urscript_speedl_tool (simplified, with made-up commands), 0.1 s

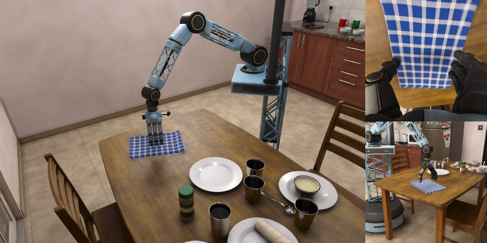R -210 897 1411, 0 100 0, 14 0 -99, 130, tips 0 -78 176, 30 75 178, 0 75 178, -30 75 178. Camera 968, -2 50 87, 100 5 0

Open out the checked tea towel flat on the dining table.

speedl(in_tool([0.001, -0.002, 0.067, 0.00, 0.00, 0.00]), a=5)
rq_move(36)
set_thumb([0.000, 0.000, 0.000])
set_index([0.000, 0.000, 0.000])
set_middle([0.000, 0.000, 0.000])
set_ring([0.000, 0.000, 0.000])
